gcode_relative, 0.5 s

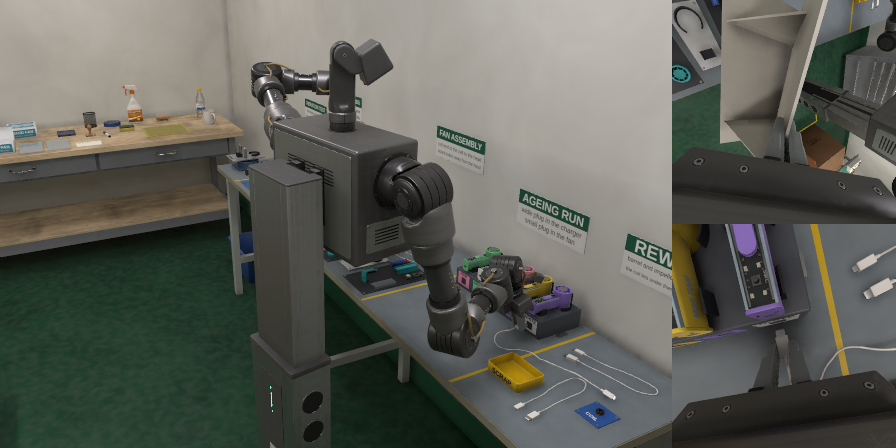R 526 -209 844, 34 -5 -94, -17 -99 0, 15. L 333 416 1198, -31 -39 -87, -54 -67 50, 3. Base. Camera -773 -1149 1782, 53 76 -38, 82 -57 -1

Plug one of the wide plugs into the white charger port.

T1 G91 G1 X3.8 Y0.5 Z-4.7 A-0.1 B0.1 C0.3 S0.0
T2 G91 G1 X0.0 Y0.0 Z0.0 A0.0 B0.0 C0.0 S0.4
